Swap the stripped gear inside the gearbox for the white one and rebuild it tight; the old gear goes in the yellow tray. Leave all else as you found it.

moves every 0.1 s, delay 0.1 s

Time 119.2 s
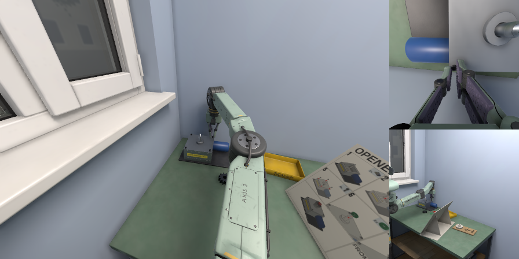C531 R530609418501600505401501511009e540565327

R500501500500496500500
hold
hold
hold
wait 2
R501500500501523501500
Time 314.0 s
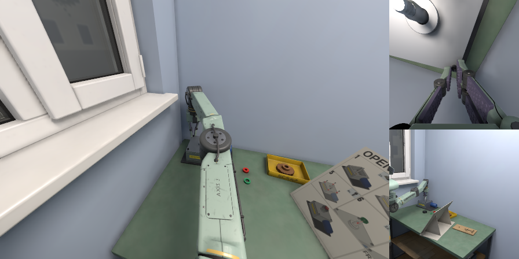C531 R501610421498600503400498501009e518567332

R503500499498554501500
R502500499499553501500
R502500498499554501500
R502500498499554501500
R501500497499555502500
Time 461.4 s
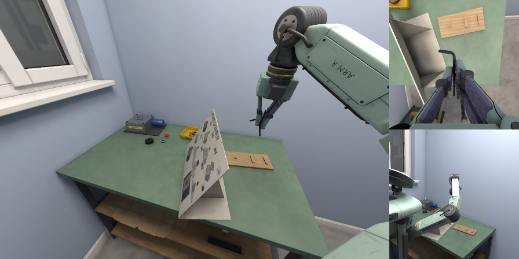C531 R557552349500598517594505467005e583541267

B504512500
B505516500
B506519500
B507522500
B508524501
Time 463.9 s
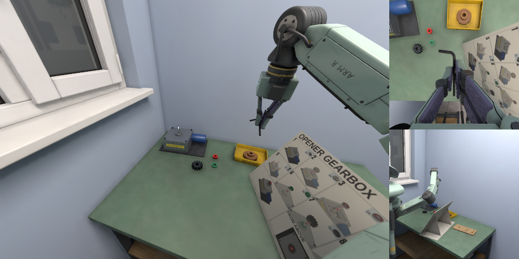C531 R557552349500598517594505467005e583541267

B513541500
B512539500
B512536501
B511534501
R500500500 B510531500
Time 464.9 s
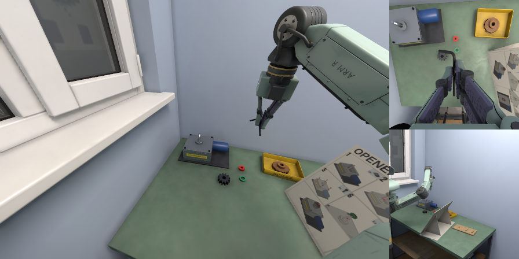C531 R557552349500599517594505467005e583541266

B504513500
B503510501
B502506500
hold
hold
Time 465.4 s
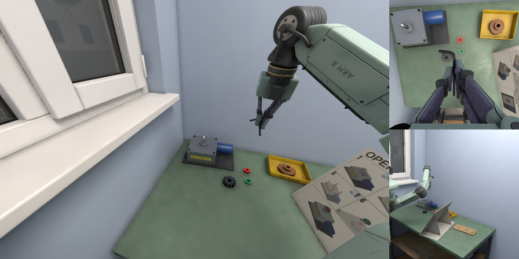C531 R557552349501598517594505467005e583541267

hold
hold
R494504506499496497500
R488510511497491493500
R483520516495485486500
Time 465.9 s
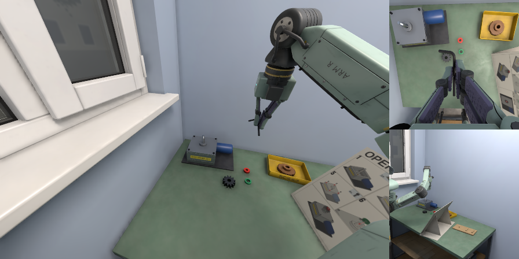C531 R557553349501599517595504469005e583541268

R482529518494479481500
R481534519495475477500
R482535518497473476500
R482535518500472476500
R482537518503472476500
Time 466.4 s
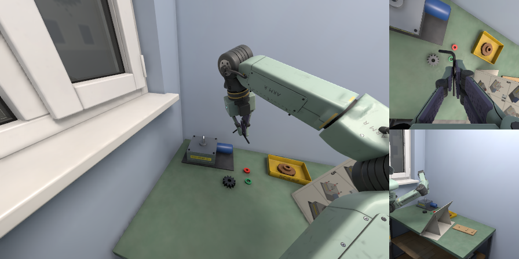C531 R547569359533593515593465512005e577539279

R482537518506472477500
R483538518508471477500e505517510
R484538518510471478500e511527510
R484538518512471480500e512527505
R485535515513472483500e516532500
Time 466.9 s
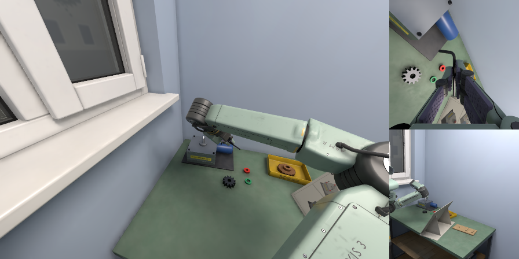C531 R538589369553570548555429544005e578545285

R487532512513476486500e517531497
R491526508511483491500
R494520505507490495500
R497510502503495498500
hold
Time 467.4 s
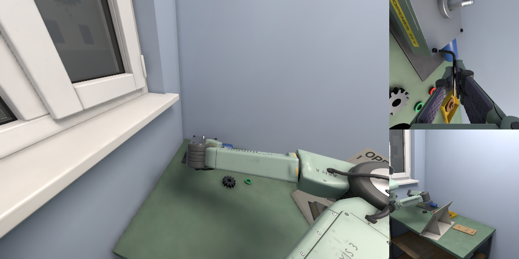C531 R532602374545550574526413543005e583556285

hold
hold
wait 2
R501502500
R502503500
R501504500
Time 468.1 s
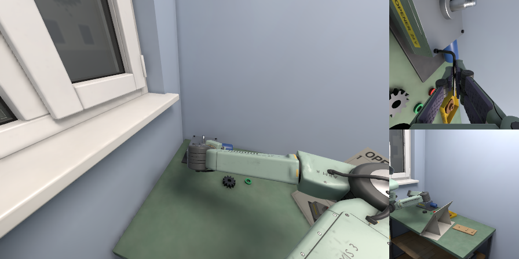C531 R533603374544550575525413543005e584557285

R500504500
R500504500
R500504500
R501504500499501500500
hold
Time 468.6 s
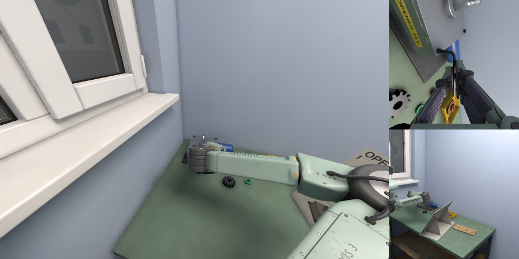C531 R533605374544550575525413543005e584558285

hold
R500501500499500500510
R500501500499500500507
hold
hold
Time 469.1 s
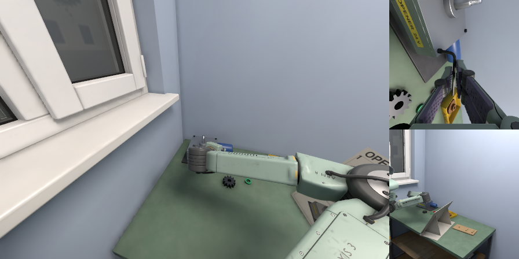C531 R533605374544550574526414543010e584558285

hold
R501500500497500504500
R502500500493500508500
R503500500488499513500
R504500501484499516500
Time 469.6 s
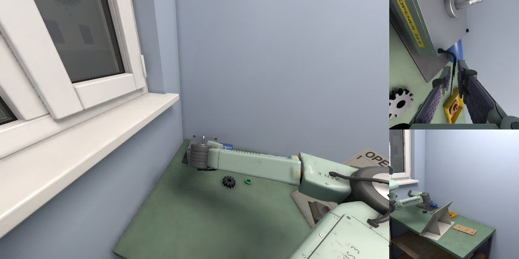C531 R533605374542554573529416546013e585559284

R504500501482498519500
R503500501481498519500
R503499502480497517500
R502499503478496515500
R501500503477496514500
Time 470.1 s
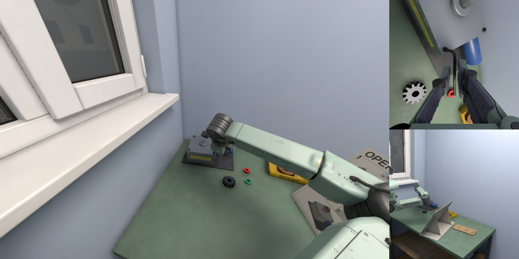C531 R535605374520583553549445568013e588563280

R501502502477497513500
R500502502479497512500
R498502503482497511500
R493502506487498508500
R489502508492499504500
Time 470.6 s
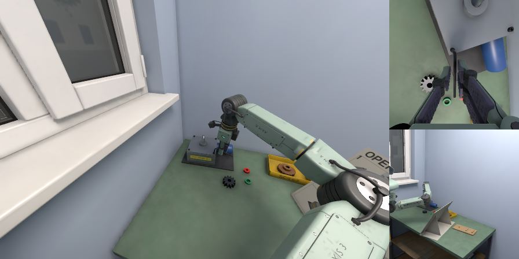C531 R535605376493599514552492585013e583566291

R486502508
R487501507499500500487
R492500505
hold
hold
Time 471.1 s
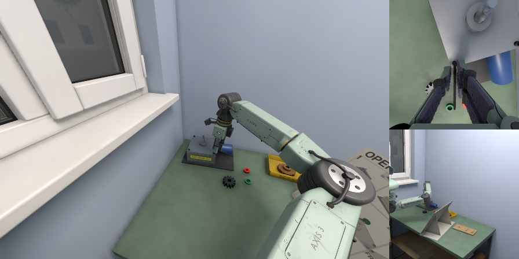C531 R529606379489599506551501586008e578566298

hold
hold
hold
hold
R498500501497500494500
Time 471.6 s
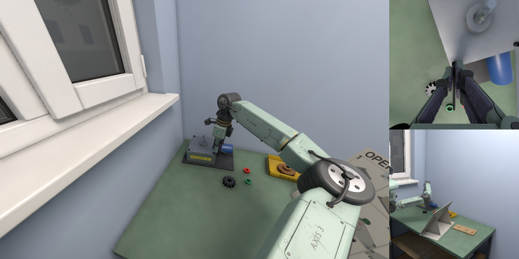C531 R529606379489599506551500586004e578566298

R497500502494503489500
R496500501494521491500
R498501499497541497500e494493504
R498501498500550500500
R498501499500550500500
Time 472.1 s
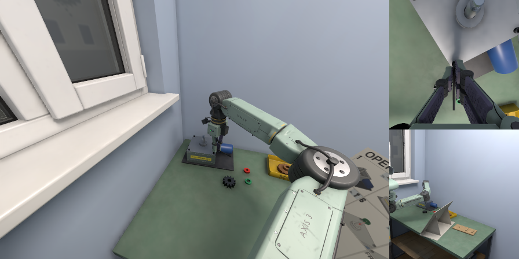C531 R528606380500600500574500567004e573561303

R498501500500550499500
R498501500500548500500
R499501500500547500500
R499501501500546500500
R499501501500546499500
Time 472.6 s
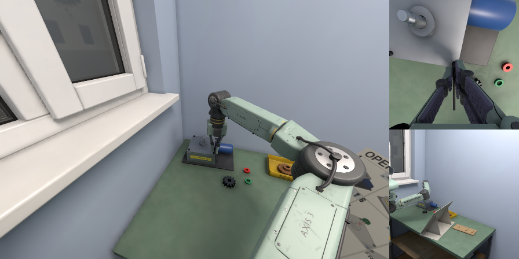C531 R527606379500600500599500487004e572557302

R499501501500545499500
R500501501500543499500
R500501502500541499500
R501501502500538499500
R501501501500536499500e499501502
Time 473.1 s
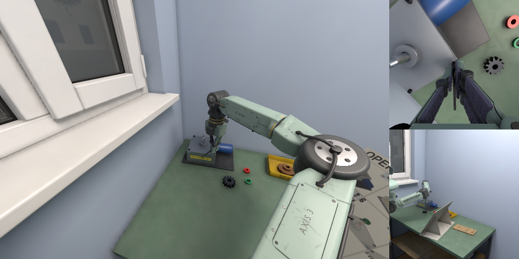C531 R526606380499600500564500423004e570552301

R501501501500531499500e502509503
R502501501500527499500
R502501501499517499500
R502501500499509499500
hold
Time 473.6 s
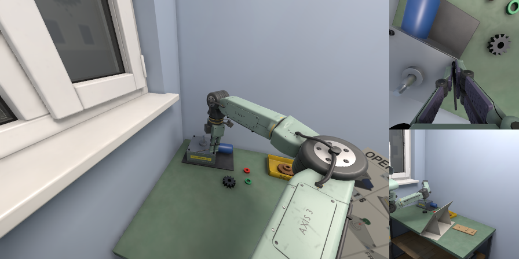C531 R525606380499600501526501403005e570553302

hold
R502501499499491499500
R503501499499480499500
R502501499499483499500
hold
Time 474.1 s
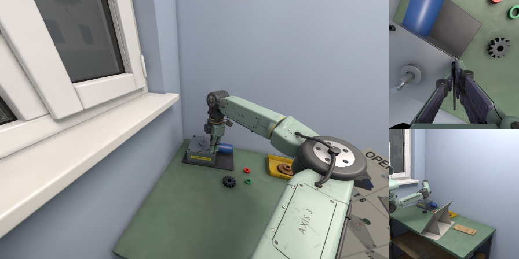C531 R526606380499600500536501407004e570554302

hold
hold
R502497500
R502494500
R502489500
R500486501
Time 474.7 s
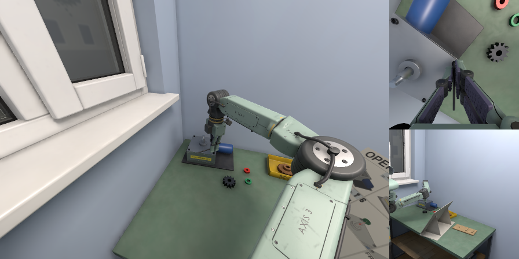C531 R526605380500600500542500409004e570554302

R497478504500499500500
R494471509500497500500
R491469515500489500500
R488472520500478500500
R489479519501462500500
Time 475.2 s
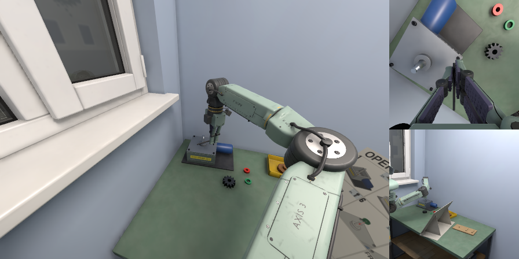C531 R524593384500600500548500412004e565549305

R491488516501450500500
R493494514501445500500
R492496514501443500500
R492497514501443500500
R492498514501443500500
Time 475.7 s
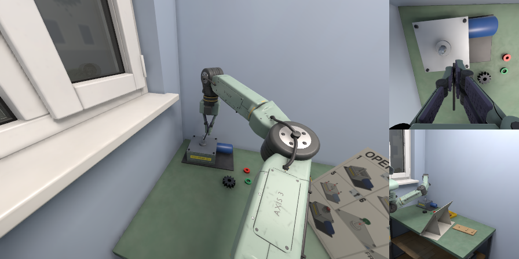C531 R519586392499600500597501478004e556551313

R493500514501444500500
R493501514501444500500
R492502514501445500500
R491502515502443500500
R492503514502443500500
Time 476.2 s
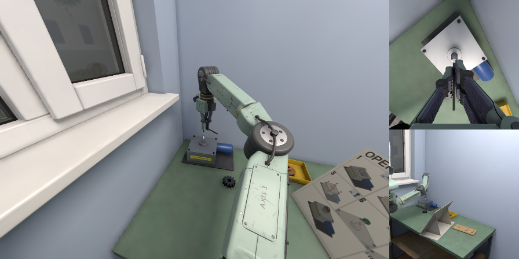C531 R515586400498600501570501571004e547554320

R493504513502444499500
R492505513502444499500
R492506514502443499500
R493506513501444499500
R493507514502443499500
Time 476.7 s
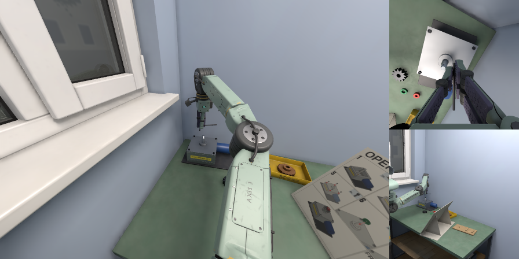C531 R511588407498600502477498597004e539557324

R491510515502446500500
R490514518502452499500
R488521522501470499500
R486528524
R491528520
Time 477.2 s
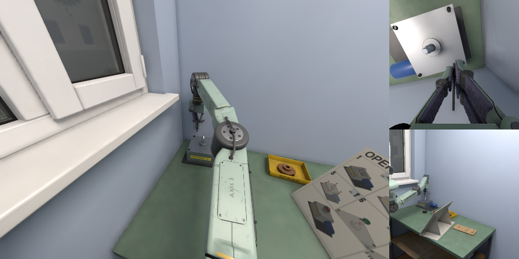C531 R506594415497600501412497547005e524560330

R497524515
R500513507
R499503502501498500500
hold
hold
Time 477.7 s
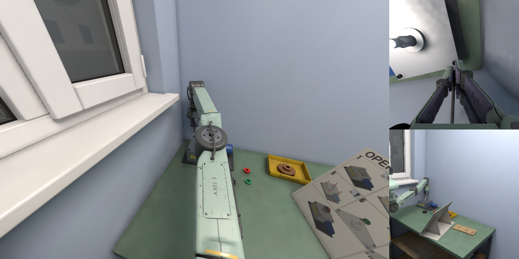C531 R503604421497600502411497545003e514564332

R500501500
R500502500
R500504500
R500504500
R500504500
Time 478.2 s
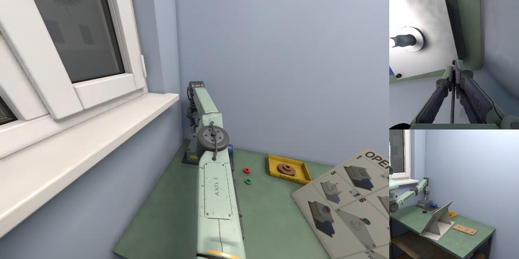C531 R503604421497600502410497544003e515564332

R500503500
hold
R500501500
hold
hold
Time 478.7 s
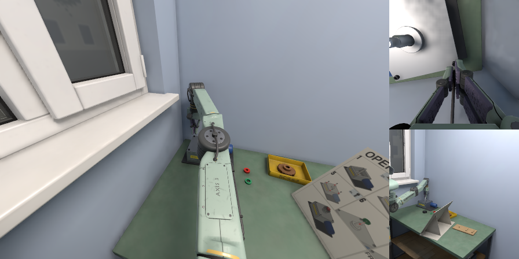C531 R503606421497600502411497545003e516565332

R501500499500522500500
R501500498499544501500
R502500498499553501500
R501500498499551501500
R501500498499550501500
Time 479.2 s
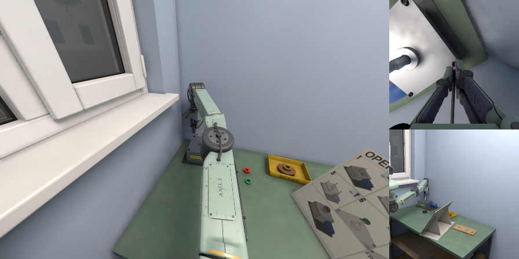C531 R504606420498600502442497581003e519565332

R501499497499549502500
R500499497499546501500
R500500497499545501500
R499500498499541501500
R500500498499537501500
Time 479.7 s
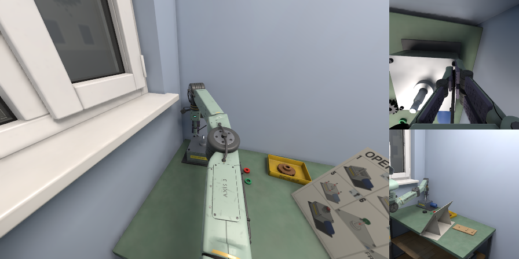C531 R504606419498600503524498597003e524565331

R499500499499532501500
R499500499499526501500
R499500499500515500500
R500500499500506500500
R501500500
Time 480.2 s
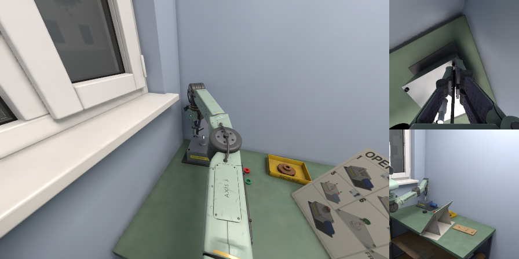C531 R504606418497600502568500574003e525565331

hold
hold
R500500500500493499500
R500500501500487499500
R500500501500489500500
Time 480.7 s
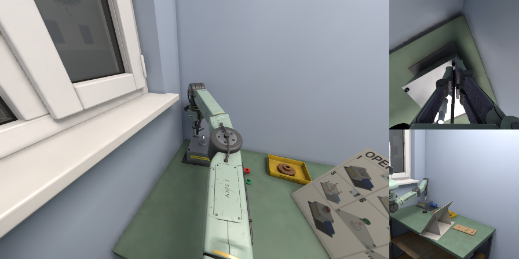C531 R504606418498600502567500575003e525565331

hold
hold
hold
R500497500
R500494500
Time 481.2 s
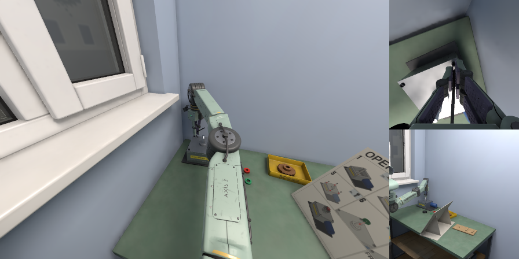C531 R504606419498600502559500581003e524565331

R500492500501498500500
R500494500501495500500
R500496501500485499500
R500499501500474499500
R499500502501462499500
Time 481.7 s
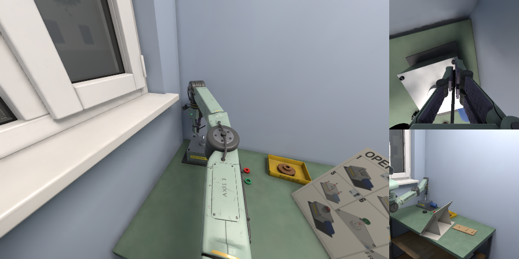C531 R504603419498600502546499589003e522564331

R501501502501455499500
R500501502501454499500
R499501502501460499500
R499501502501469500500
R500501501500477500500
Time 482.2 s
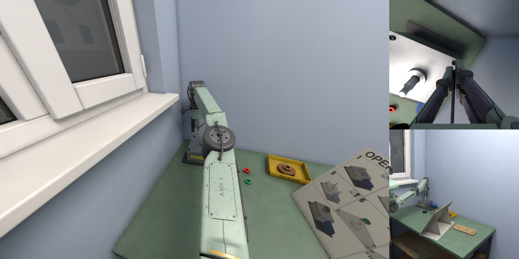C531 R504603420498600502475497597003e520564332

R501501500500487500500
R500500500
hold
hold
R500501500
